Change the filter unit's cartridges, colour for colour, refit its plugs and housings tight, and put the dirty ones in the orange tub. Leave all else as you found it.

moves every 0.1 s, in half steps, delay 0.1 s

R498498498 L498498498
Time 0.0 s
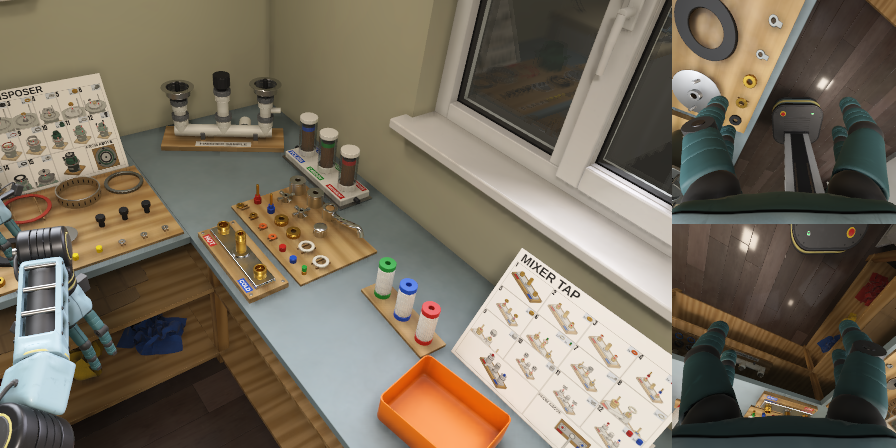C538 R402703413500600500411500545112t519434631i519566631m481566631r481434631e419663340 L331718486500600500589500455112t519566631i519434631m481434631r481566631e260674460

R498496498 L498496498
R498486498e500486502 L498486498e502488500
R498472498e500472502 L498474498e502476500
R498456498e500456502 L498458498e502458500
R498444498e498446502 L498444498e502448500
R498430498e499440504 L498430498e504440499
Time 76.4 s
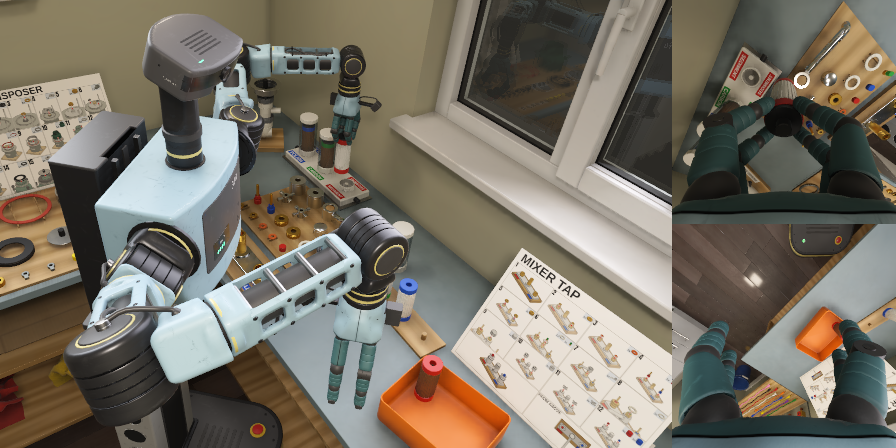C538 R522660378500600500517500599112t519434631i519566631m481566631r481434631e457620340 L524695596500600499469499405017t520516629i519483630m481482630r481518630e448643583

L539556611i501529485m501531483r501470484
L531586578
L520604545e543520503
L509596519e525522502
L503576504e516514501
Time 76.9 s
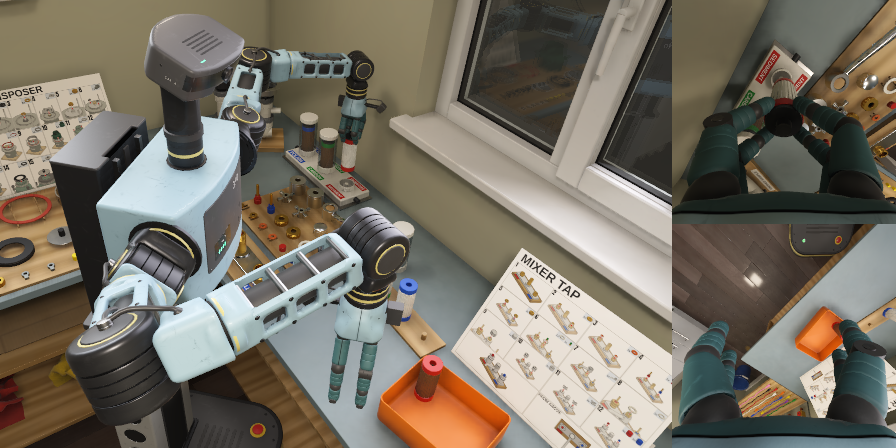C538 R523660378500600500517500599112t519434631i519566631m481566631r481434631e457620340 L530709617499600499469499405017t520516629i519483630m481482630r481518630e461646584

L500546498
hold
Li501529485m501531483r501470484
Li501529485m501531483r501470484
Li501528485m501531483r501470484
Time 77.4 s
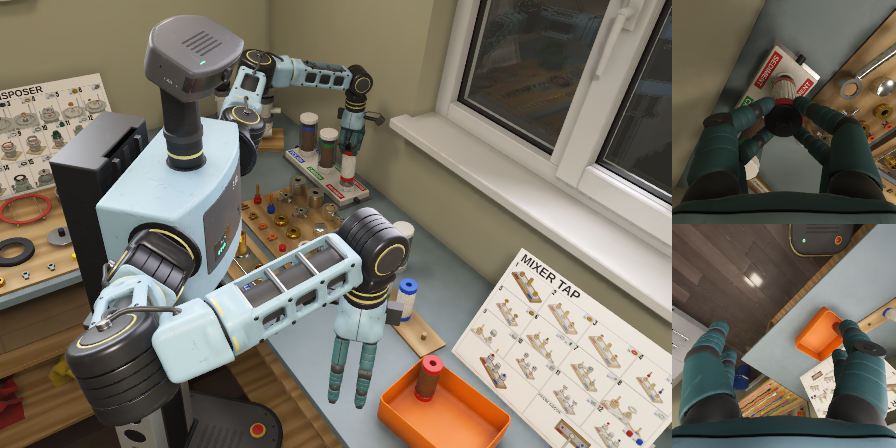C538 R522660378500600500517500599112t519434631i519566631m481566631r481434631e457620340 L530717617500600500469500405017t520516629i519483630m481482630r481518630e462647584

Li501528485m501531483r501470484
Li501528485m501531483r501470484
Lt498483493i501529485m501531483r501470484
Li501529485m501531483r501470484
L497496496i501528485m501531483r501470484
Li501528485m501531483r501470484
Li502528485m501531483r501470484
Li502528485m501531483r502470484
Li502528485m502531483r502470484
Li502528485m502531483r502470484
Li502528485m502531483r502470484
L500502498i502528485m502531483r502470484
L500510498i502528485m502531483r502470484
L500518498i502528485m502531483r502470484
L498524500i502528485m502531483r502470484
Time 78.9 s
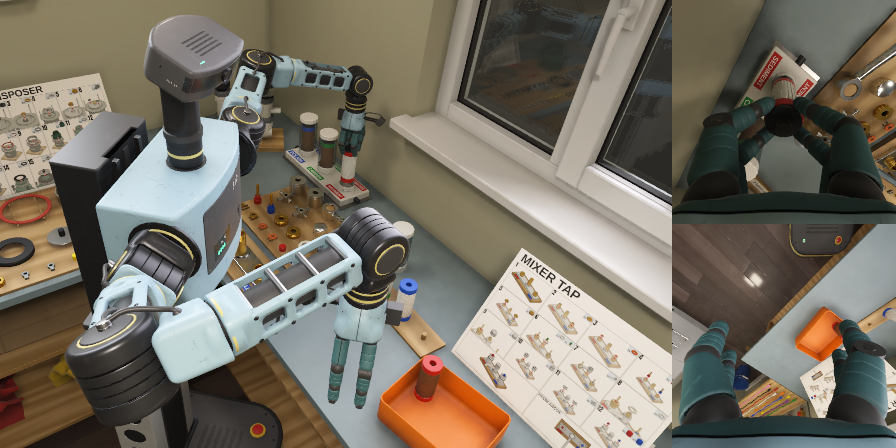C538 R522660378500600500517500599112t519434631i519566631m481566631r481434631e457620340 L530718617500600500469500405017t519517629i519483630m481482630r481518630e462647584

L498526500i502528485m502531483r502470484
L498524498t499483493i502528485m502531483r502470484
L498518498i502528485m502531483r502470484
Li502528485m502531483r502470484
L498508498i502528485m502531483r502470484
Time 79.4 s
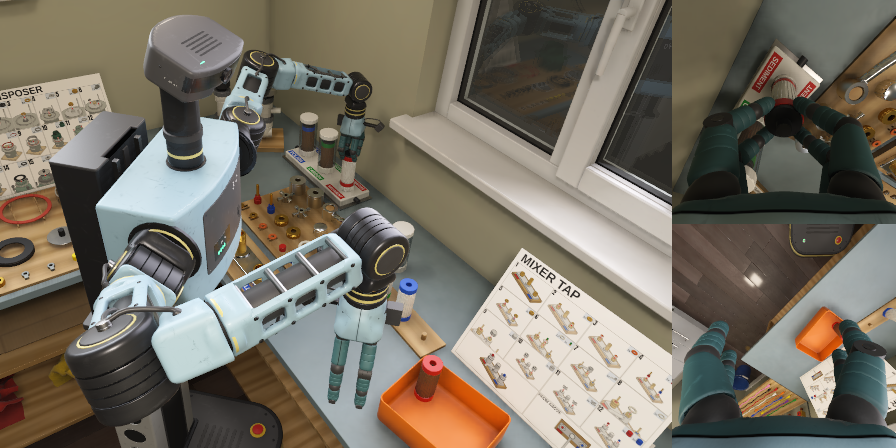C538 R522660378500600500517500599112t519434631i519566631m481566631r481434631e457620340 L530722617500600500469500405017t519517629i519483630m481482630r481518630e464648584

Li502528485m502531483r502470484
Li502528485m502531483r502470484
Li502528485m502531483r502470484
Li502528485m502531483r502470484
L498508498i502528485m502531483r502470484
L498514498i502528485m502531483r502470484
L498520498i502528485m502531483r502470484
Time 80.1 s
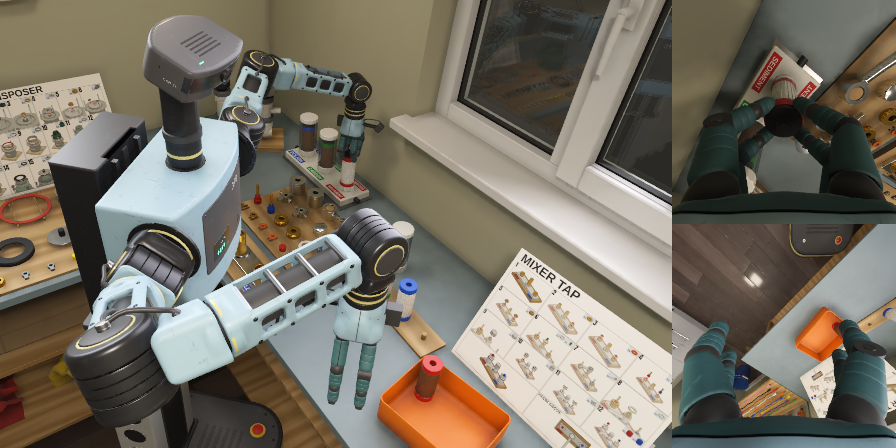C538 R522660378500600500517500599112t519434631i519566631m481566631r481434631e458620340 L530722617500600500469500405017t519517629i519483630m481482630r481518630e464648584

L498524498i502528485m502531483r502470484
L498528498i502528486m502531483r502470484
L498530498i502528486m502531483r502470484
L498528498i502528486m502531483r502470484
Li502528486m502530484r502470484
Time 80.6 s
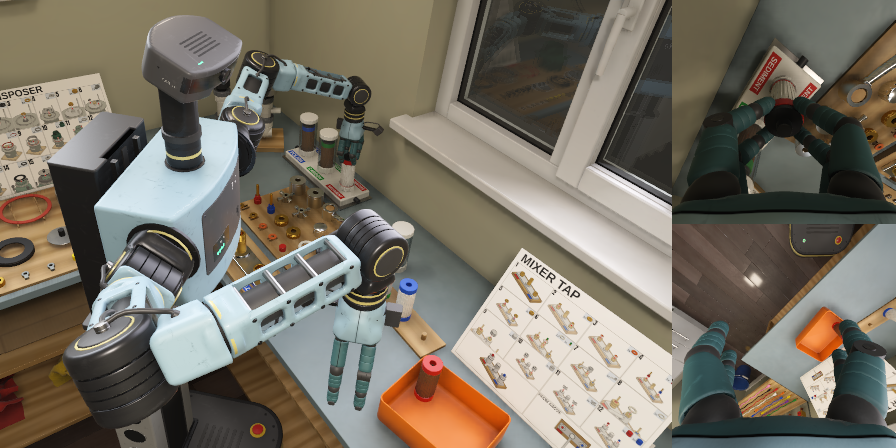C538 R522660378500600500517500599112t519434631i519566631m481566631r481434631e458620340 L530725616500600500469500405017t519517629i519484630m481482630r481518630e465648584

Lt499482491i500529484
L500518500
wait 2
L500510500
L500502500t499487495i500522490m500523490r500477490
L500500500t500495498i500508497m500508497r500492497
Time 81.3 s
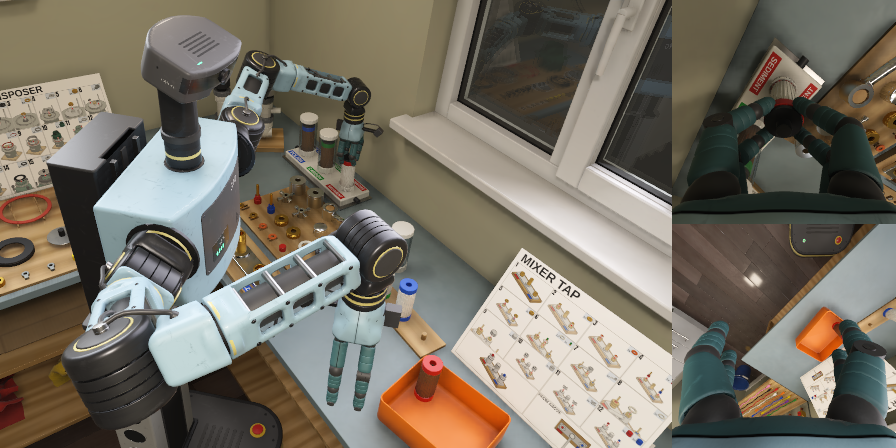C538 R522660377500600500517500599112t519434631i519566631m481566631r481434631e458620340 L530726616500600501469501405017t519516629i519484629m481482630r481518630e465648584

L500498500t500501500i500499500m500499500r500501500
Lt500503500i500497500m500497500r500503500
L498494498t500504500i500496500m500495500r500504500
L498480498t499508501i500491500m500493500r500507500
L496462499t499510502i500489501m500491501r500509501
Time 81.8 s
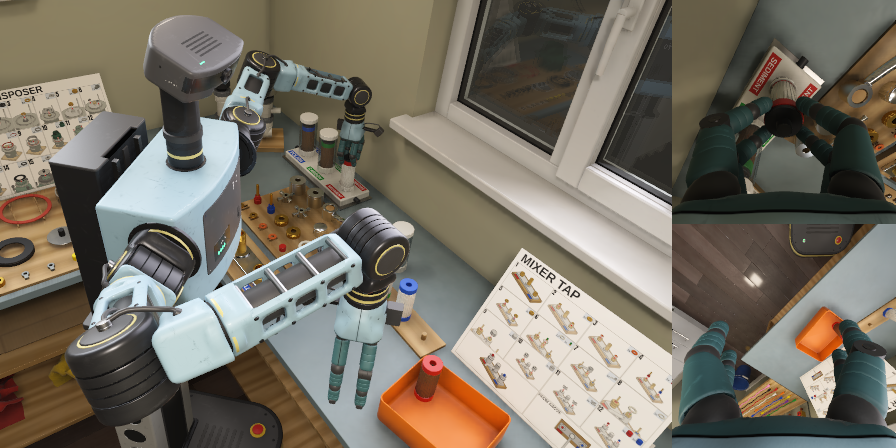C538 R522660378500600500517500599112t519434631i519566631m481566631r481434631e458620340 L530725616500600500469500405025t520520629i519480630m481478630r481522630e465648584

L495430497t499517502i500481501m500484501r500518501
L494406491i500486501m500487501r500514501
L482394468r500509500
L472400440e442484496
L460426405e428486492
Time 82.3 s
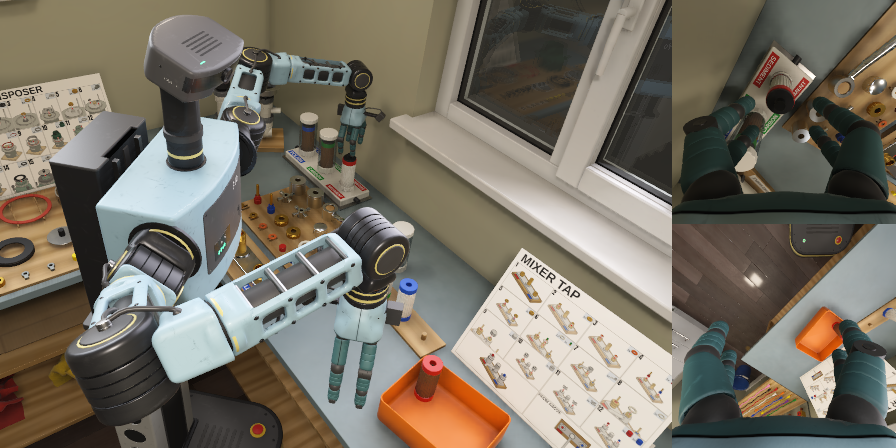C538 R522660378500600500517500599112t519434631i519566631m481566631r481434631e457620340 L529711614500600500469500405060t519538631i519462631m481462631r481538631e460646584

L460456381t500501500
L477480366
L503492360
L536498364
L563500370
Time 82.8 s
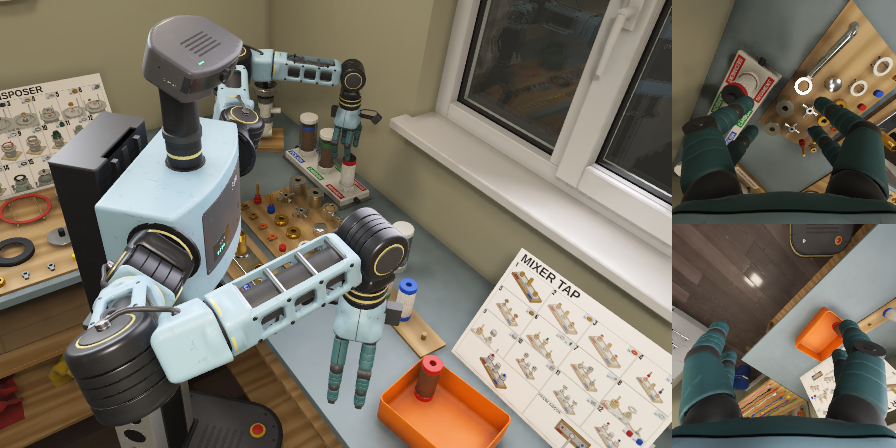C538 R522660378500600500517500599112t519434631i519566631m481566631r481434631e458620340 L526703591500600501469501405062t519539631i519461631m481462631r481539631e449643583

L578500375
L587500380
L587500382
L587500382
L587498382
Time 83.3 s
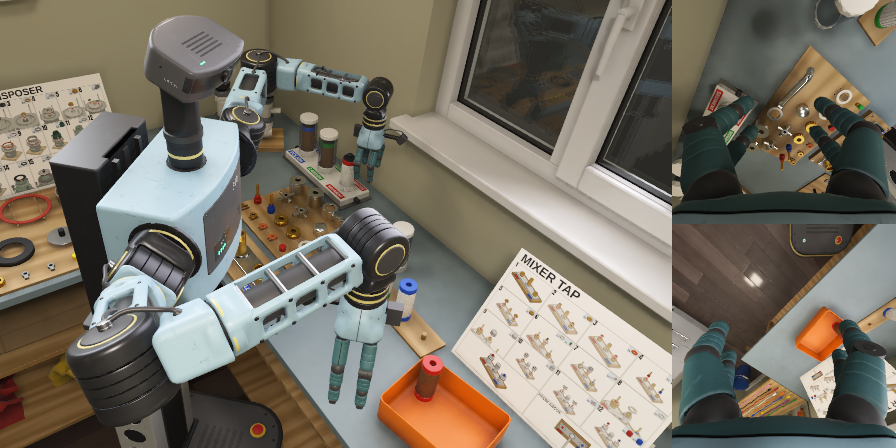C538 R522660378500600500517500599112t519434631i519566631m481566631r481434631e457620340 L541703567499600501469500405062t519539631i519461631m481462631r481539631e465646584

L589500381
L588508384
L585522388
L569548407
L553572428e569528464
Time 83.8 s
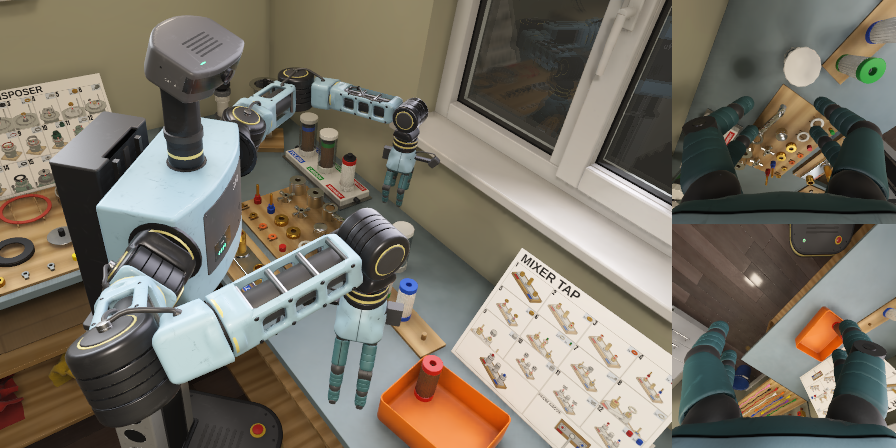C538 R522660378500600500517500599112t519434631i519566631m481566631r481434631e457620340 L559705545499600500469500405062t519539631i519461631m481462631r481539631e488654579

L531576456
L516566477
L505542493
L500522498
hold
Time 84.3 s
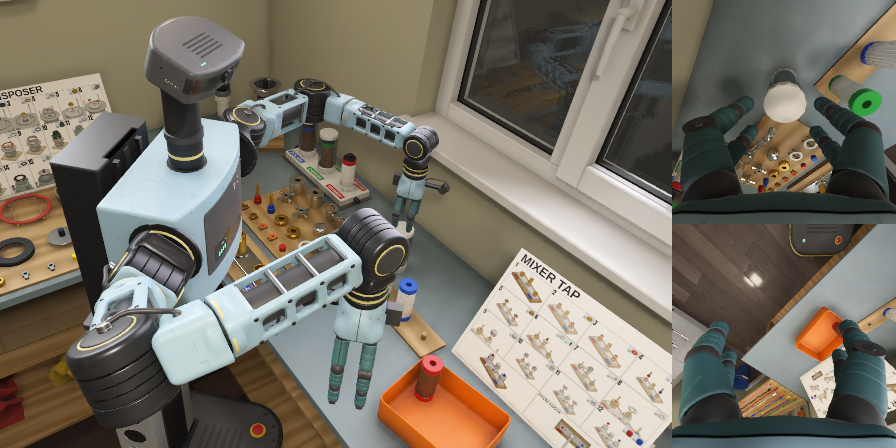C538 R522660378500600500517500599112t519434631i519566631m481566631r481434631e457620340 L565718537499600500469500405062t519539631i519461631m481462631r481539631e498658574

hold
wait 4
L496500503
hold
hold
hold
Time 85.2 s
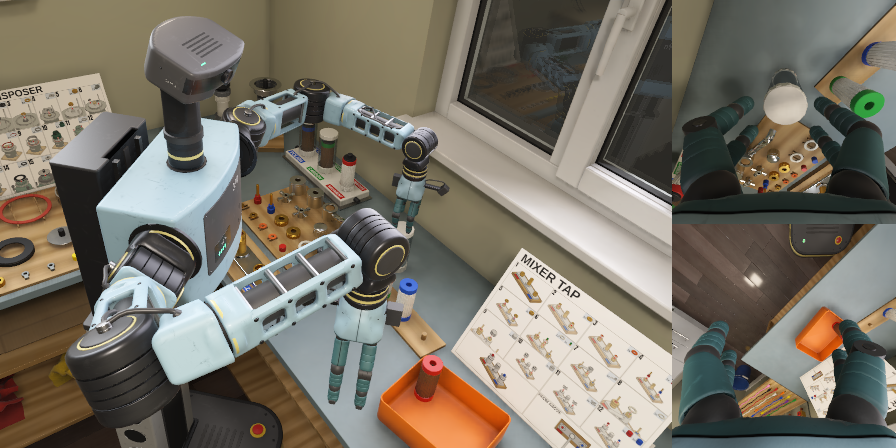C538 R522660378500600500517500599112t519434631i519566631m481566631r481434631e457620340 L565718538500600500469500405062t519539631i519461631m481462631r481539631e498658574

hold
L498510498
L497522496
L497534494
L497538496t500494500i500506500m500506500r500494500
L498536498t500488500i500512500m500512500r500488500
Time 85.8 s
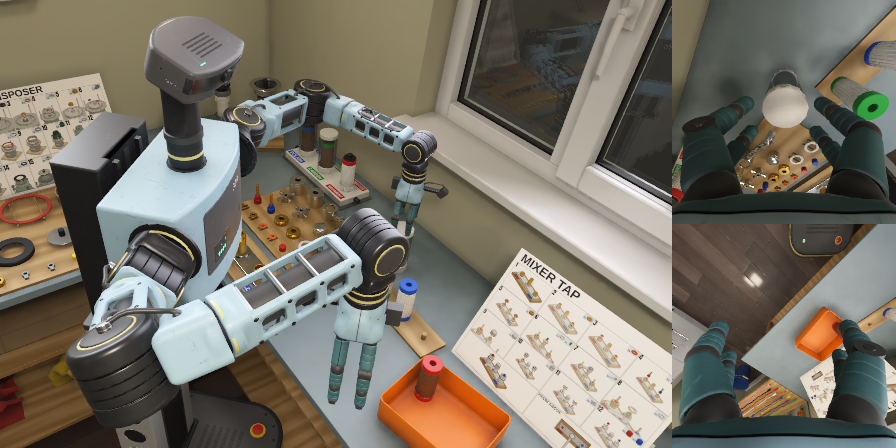C538 R522660378500600500517500599112t519434631i519566631m481566631r481434631e457620340 L565721537500600500469500405062t519539631i519461631m481462631r481539631e498659574

L498530498t500488500i500512500m500512500r500488500
L498520498t500489500i500512500m500511500r500489500
L498512500t500495498i500509498m500509498r500492498
Lt500486496i500523493m500523493r500479494
Lt500478492i500535486m500536486r500467487
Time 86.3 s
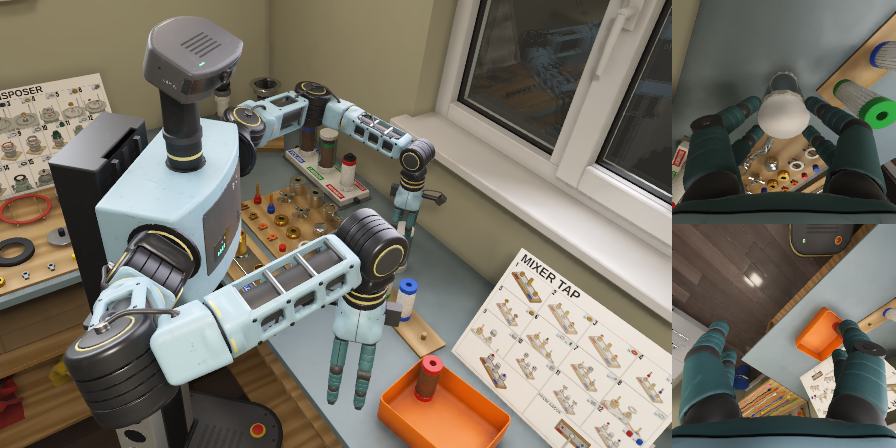C538 R522660378500600500517500599112t519434631i519566631m481566631r481434631e457620340 L565725537500600500469500405045t519529632i519469631m481469631r481530631e498660573

Li500535486m500535486r500467487
Li500534487
L498506500
L498496500
L498480500
L498448500
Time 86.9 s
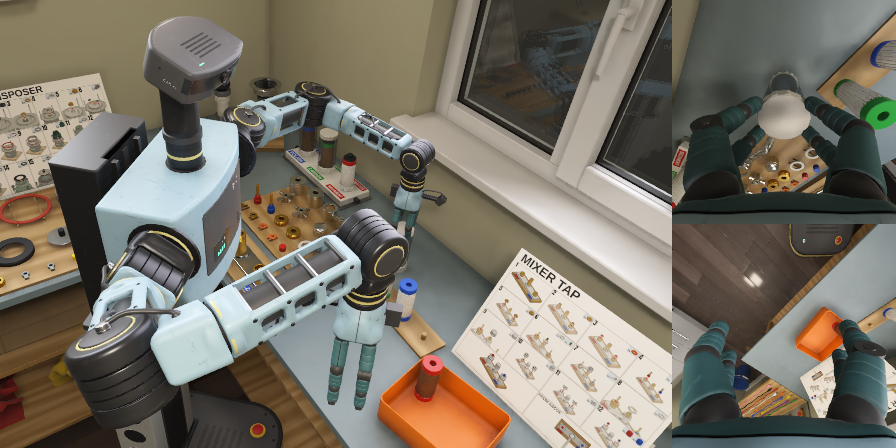C538 R522660378500600500517500599112t519434631i519566631m481566631r481434631e457620340 L565726537500600500468500405042t519528630i519471631m481471631r481528630e498661573

L498414500
L496384499
L494368501
L491360508500496500500
L485360517500488500500
